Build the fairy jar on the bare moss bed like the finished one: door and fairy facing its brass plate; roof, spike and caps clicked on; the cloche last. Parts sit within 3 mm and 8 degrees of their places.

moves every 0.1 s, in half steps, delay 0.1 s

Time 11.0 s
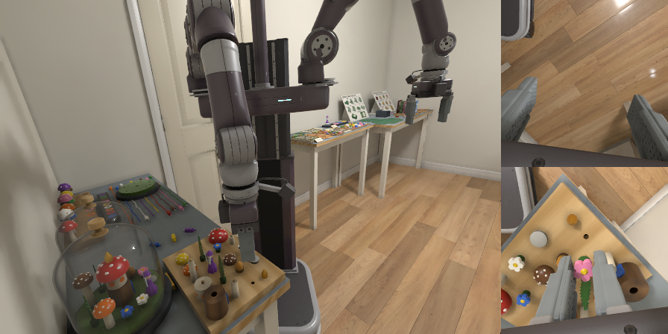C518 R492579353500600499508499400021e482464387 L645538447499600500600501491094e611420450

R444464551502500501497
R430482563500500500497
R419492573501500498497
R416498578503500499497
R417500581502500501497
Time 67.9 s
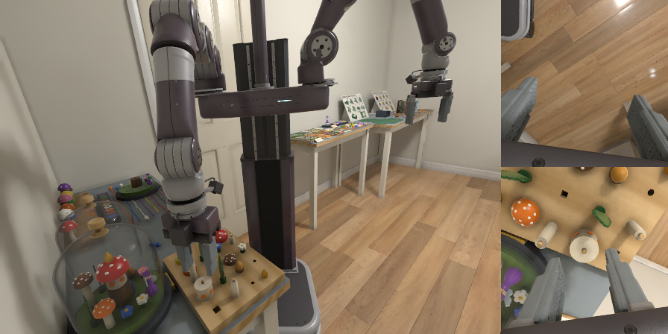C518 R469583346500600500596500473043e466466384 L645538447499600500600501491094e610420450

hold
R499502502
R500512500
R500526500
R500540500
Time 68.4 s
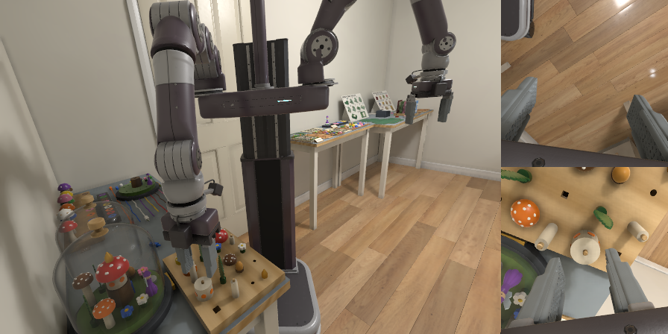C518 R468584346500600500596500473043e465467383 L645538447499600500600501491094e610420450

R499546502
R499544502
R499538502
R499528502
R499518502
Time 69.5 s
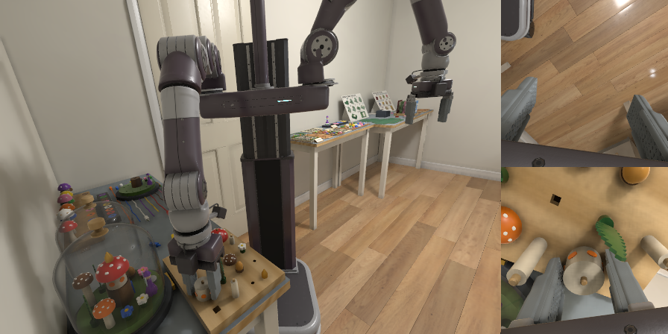C518 R469598346500600500596500473042e466482384 L645538447499600500600501491094e610420450

R497498501500500500493
hold
hold
hold
R499498502500500500493
R499498502500500500504
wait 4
R499480502
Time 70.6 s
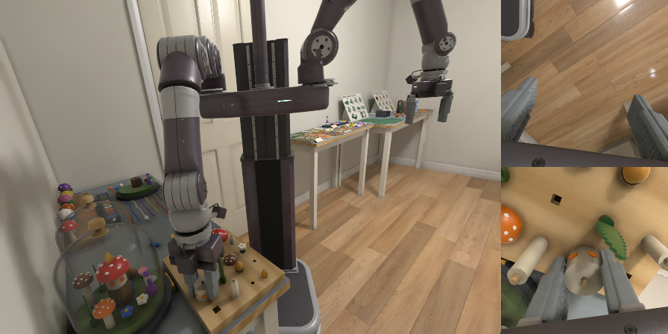C518 R469598346499600500596501473035e466482384 L645538447499600500600501491094e610420450

R499456502
R499432502
R498416503
R498404503
R495402509
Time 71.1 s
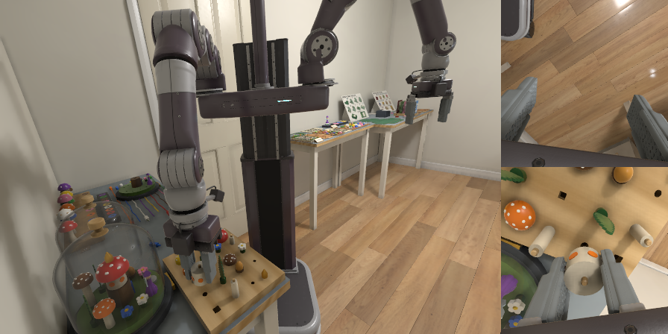C518 R469585346499600500596500473035e466468383 L645538447499600500600501491094e610420450

R485400521
R474404536
R460414555
R448432572
R440456585
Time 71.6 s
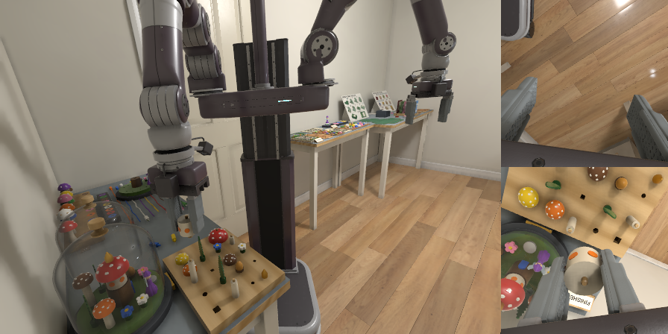C518 R464560353500600500596500473035e462443389 L645538447499600500600501491094e610420450

R435478594
R432494595
R431502596
R431506596
R433506597
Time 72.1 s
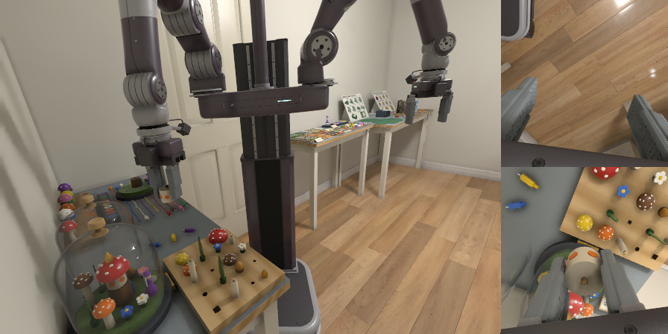C518 R447554376500600500596500473035e450430398 L645538447499600500600501491094e610420450

R436506592
R437506586
R437506586
R435506589
R431506592
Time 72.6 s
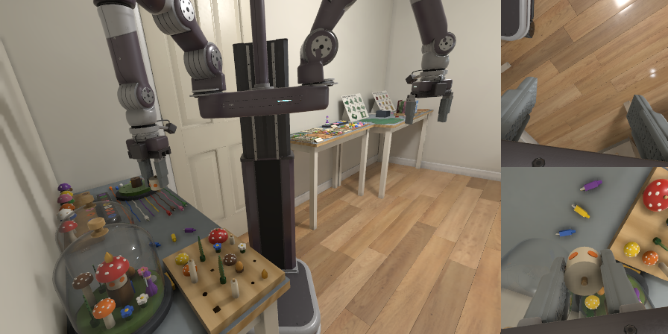C518 R430556399500600500596500473035e432429406 L645538447499600500600501491094e610420450

R430506594
R432506595
R436508597502502501500
R434510596
R434510596
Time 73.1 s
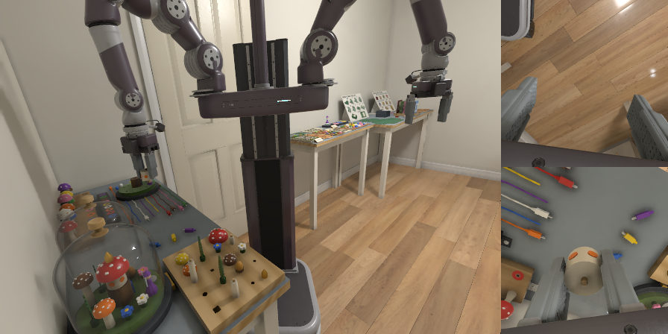C518 R412558424500600500596500473035e413431426 L645538447499600500600501491094e610420450

R433508593
R433508593
R434508596
R435508594e481512591 Le502500501
R446506575e481512570
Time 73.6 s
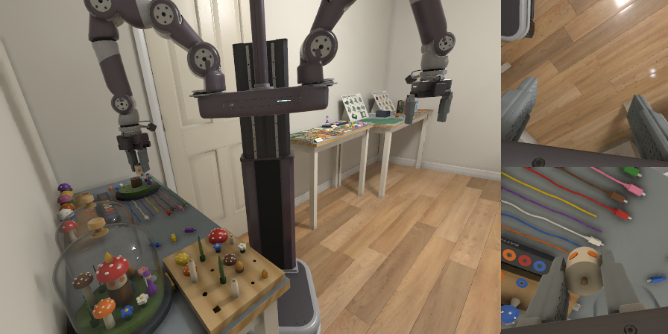C518 R394560448500600500596500473035e399433451 L645538447499600500600501491094e610420450

R467504548e479506543 Le497502498
R476502532
R479504527
R476500528
R481502528
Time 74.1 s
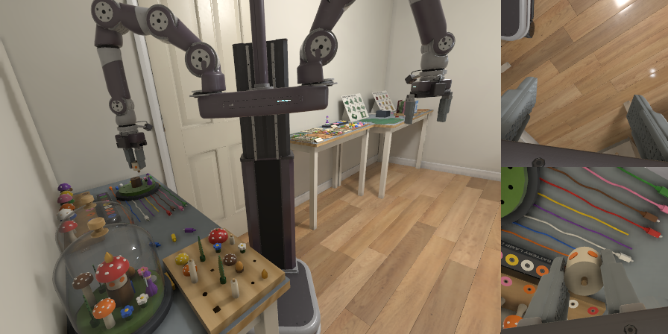C518 R385561462500600500596500473035e396435463 L645538447499600500600501491094e610421450

R479502532
R467504548
R451504566
R443506580500502500500
R438506589
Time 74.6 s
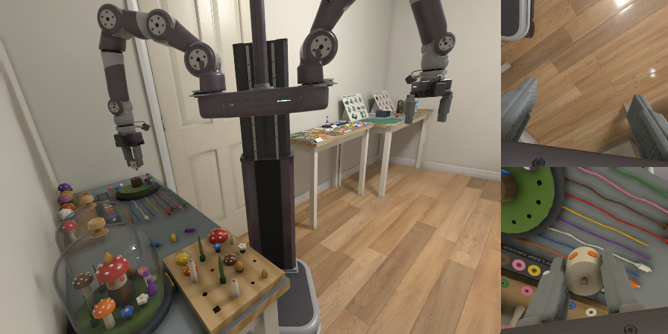C518 R376563473500600500596500473035e394437472 L645538447499600500600501491094e610421450

R437506590
R439508587
R448516576
R457526561
R471540541
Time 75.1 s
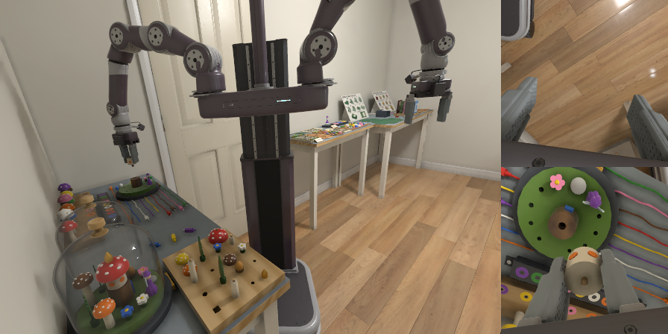C518 R360565496500600499596499472035e392446487 L645538447499600500600501491094e610421450

R482554522
R493554508
R497544501
R501526498
R501510498
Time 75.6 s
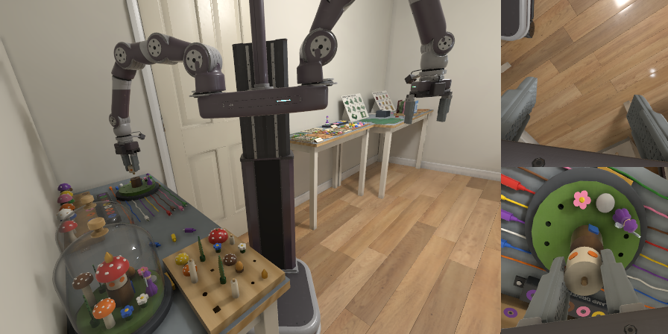C518 R356578502500600500596500472035e390460491 L645538447499600500600501491094e610421450

hold
hold
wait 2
R502500497
R503500495
hold
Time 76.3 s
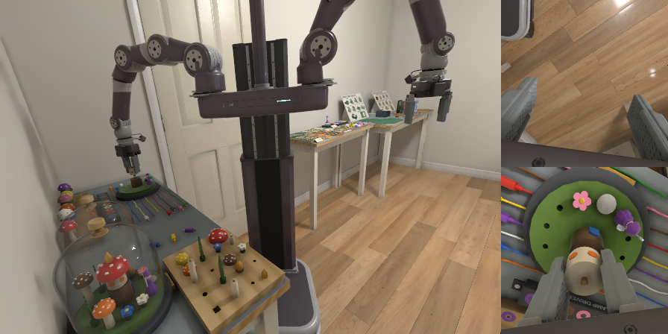C518 R356579502500600500596500472035e390461491 L645538447499600500600501491094e610421450

hold
hold
R500506496
R500514496
R502518497
R501516498
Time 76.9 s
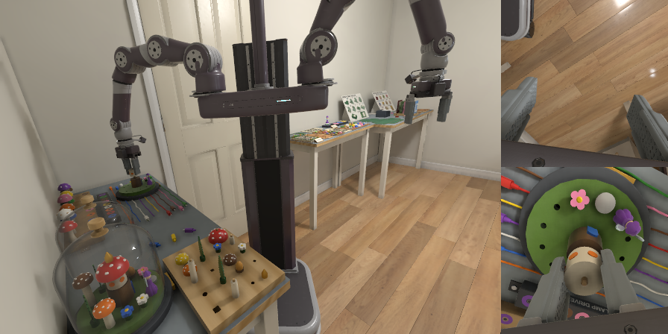C518 R356582501500600500596500472035e389463490 L645538447499600500600501491094e610421450

R501510498
hold
hold
hold
R501502498
R498508499500500500510
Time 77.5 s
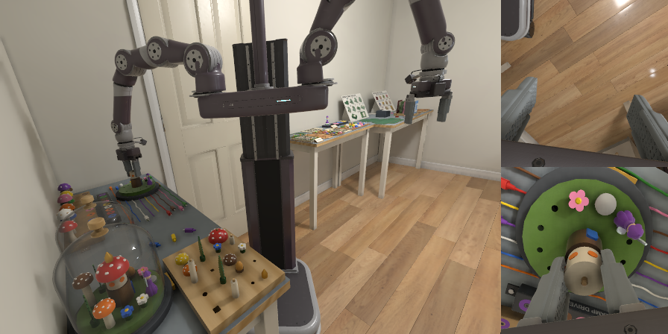C518 R356584501500600500596500472035e389465491 L645538447499600500600501491094e610421450

R498506499500500500508
hold
R501498498
R501496498
R501480498
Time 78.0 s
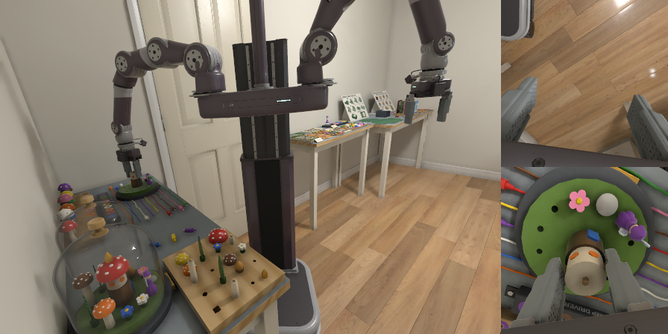C518 R356585501500600500596500472043e389466491 L645538447499600500600501491094e610421450

R501460498
R503440495
R508430491
R517438480500498500500
R528456465500494500500
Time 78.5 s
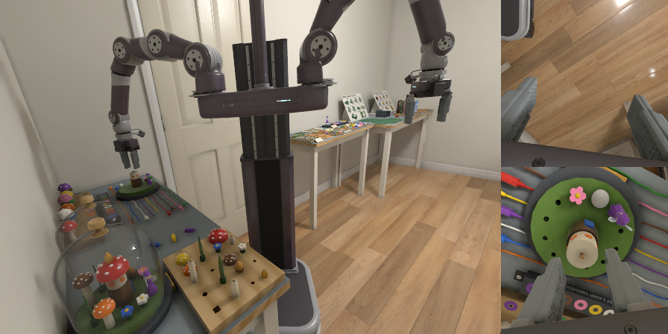C518 R357572500499600500596501472043e390455490 L645538447499600500600501491094e610421450

R542478446501490498500
R555492428499488497500
R563502417498488499500
R568504413500488500500
R569506411500488500500
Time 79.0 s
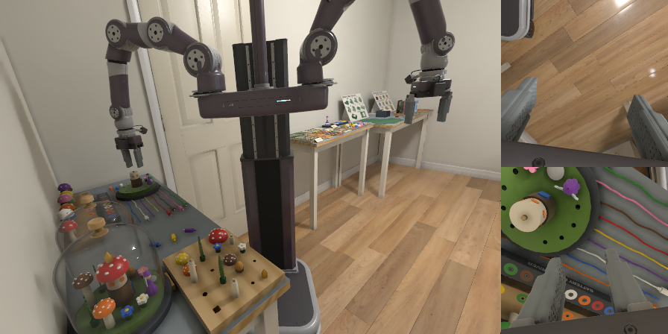C518 R371568483499600500598501481043e392444481 L645538447500600500600500491094e610421450

R569506411498486499500
R568506413499486497500
R568506413501486498493e497498426 Le498500499
R567506412500488500500e502502418
R567506412498488499493e511506411
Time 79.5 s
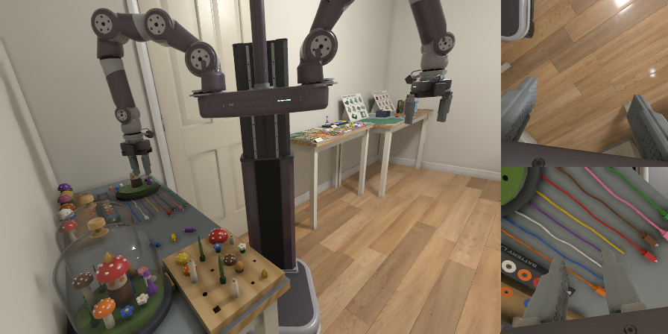C518 R390569461500600501600500493036e393442463 L645538447500600500600501491094e610421450

R569506411498486499500e517508405
R569506411498486499493e524510398
R569506411498486499500e534512392
R569506411498486499500e546512392
R568506413498486499500e557510392
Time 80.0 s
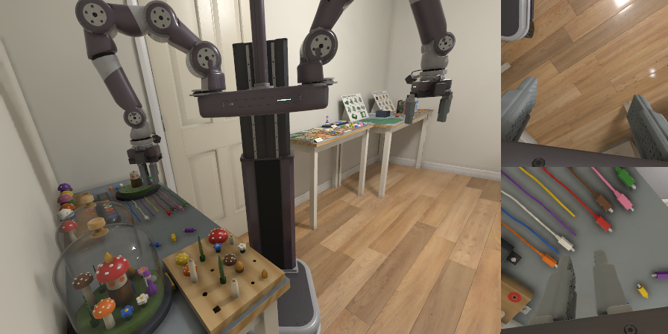C518 R408571437500600501600500506022e398444437 L645538447499600500600501491094e610421450

R568506413498486499500e567510398
R568506413498486499500e578508404
R567506412497488498500e587506412
R568506410497488498500e590504423
R569506411498486499500e595504431
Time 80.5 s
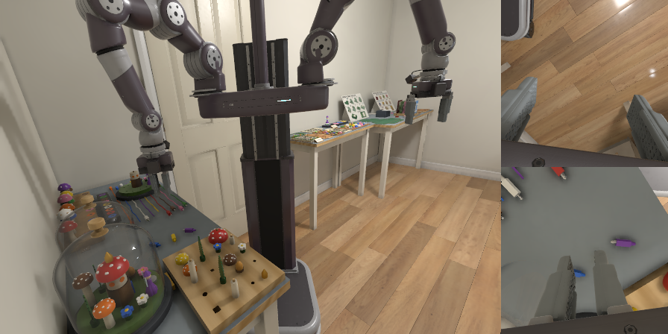C518 R427572415499600501598500518022e418446409 L645538447499600500600501491094e609421450

R568506413498486499500e593504441
R567506412498486499500
R567508412499486497500
R568506410499486497500
R567506412498486499500
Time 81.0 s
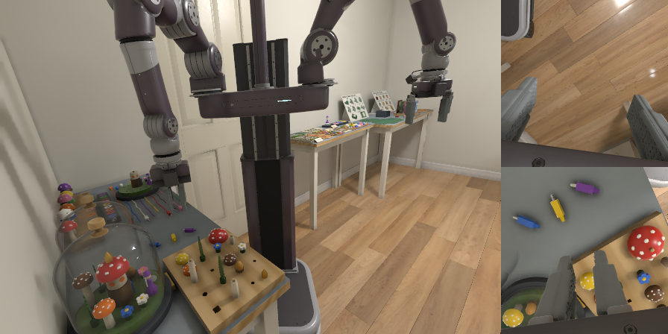C518 R446574392500600501595500530022e443447394 L645538447499600500600501491094e609421450

R567506412498488499500
R567506412498488499500
R567504412498486499500
R565504413498486499500
R560506419498488499500
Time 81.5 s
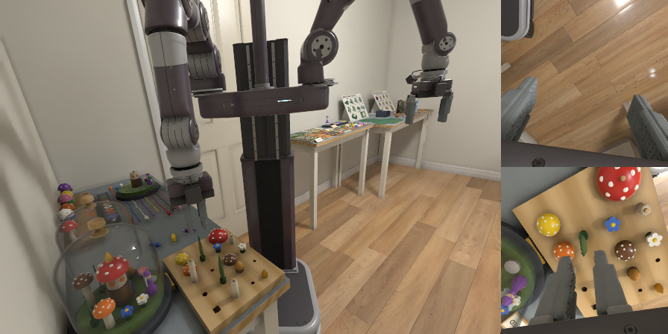C518 R464576369500600501591500541022e462451389 L645538447499600500600501491094e609421450

R552508433498490499500
R542508446498492499500
R532508458498494499500
R520508470498496499500
R511506486
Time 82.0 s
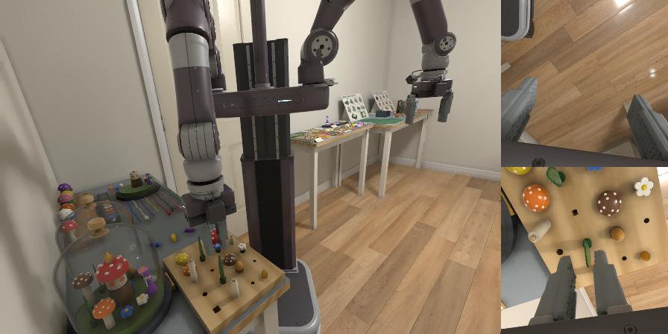C518 R477578354499600501588500548022e471459386 L645538447499600500600501491094e609421450

R503500495498498499500
hold
hold
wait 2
R497500505
hold
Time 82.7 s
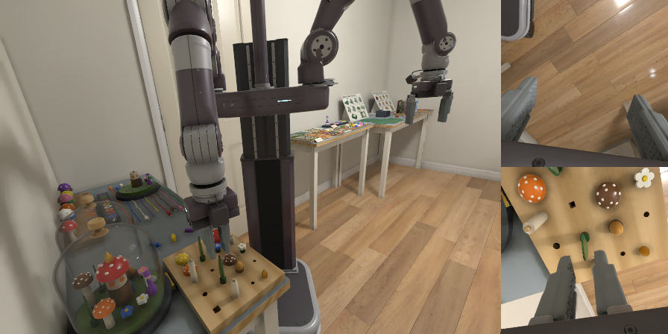C518 R478579353500600500587500549022e472460386 L645538447499600500600501491094e609421450

R495498504
hold
hold
hold
R501516503
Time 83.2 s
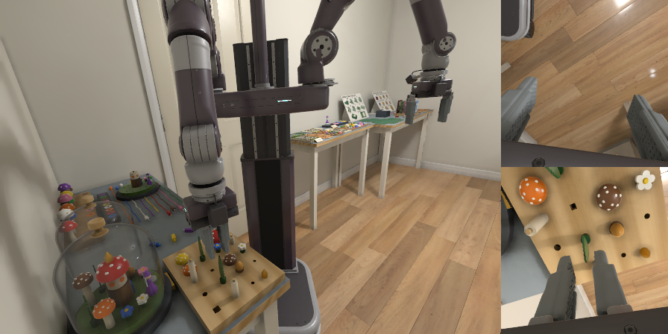C518 R477579353500600500587500549022e472460386 L645538447499600500600501491094e609421450

R501536503
R501552503
R499562502
R499560502
R497552501500500500500
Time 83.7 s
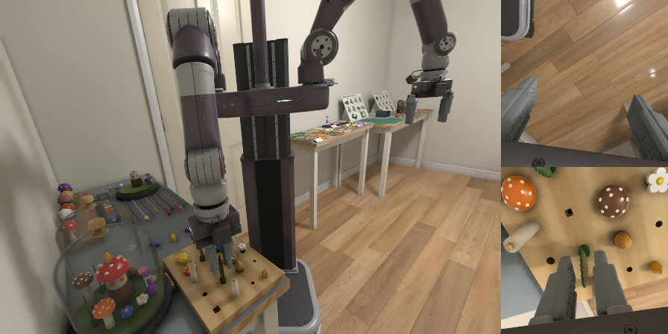C518 R477591353500600500587500549022e472470385 L645538447499600500600501491094e609421450

R499536502
R499524502
R499510502
hold
hold
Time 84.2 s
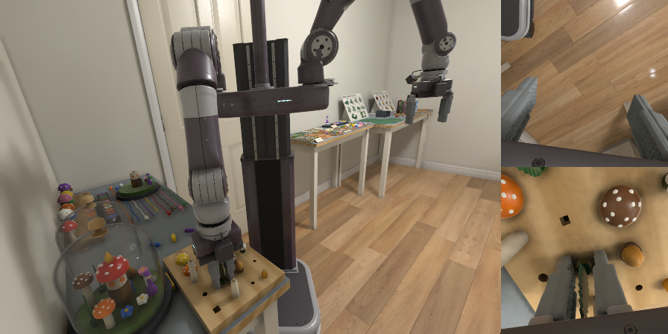C518 R478599353500600501587500549022e472480385 L645538447499600500600501491094e609421450

R499498502500500500497
R499500502500500500497
R497500501498500499497
R497498501
R499498502500500500497
